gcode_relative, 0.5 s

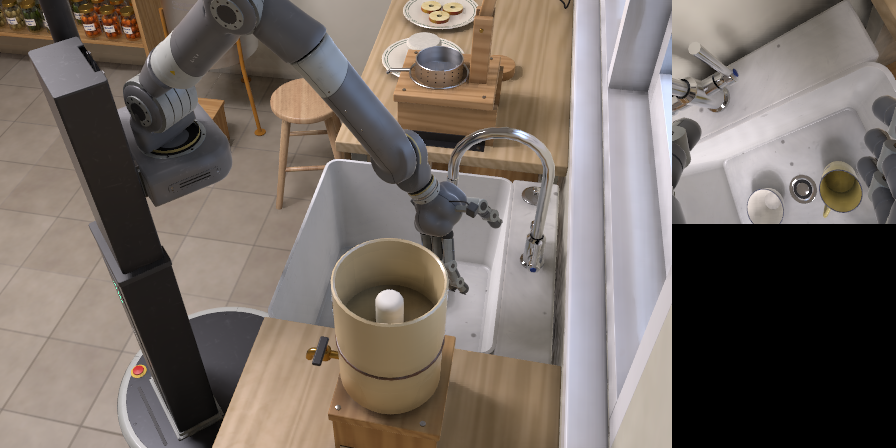R 474 -520 455, 41 -35 -84, -90 -32 -30, 142, tips 0 -84 176, 30 81 178, 0 82 178, -30 81 178. Camera -226 -1270 1520, 33 64 -70, 86 -51 -6

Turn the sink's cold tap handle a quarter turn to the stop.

G91 G1 X8.0 Y-15.8 Z11.9 A0.1 B-0.3 C-1.0 S141.9
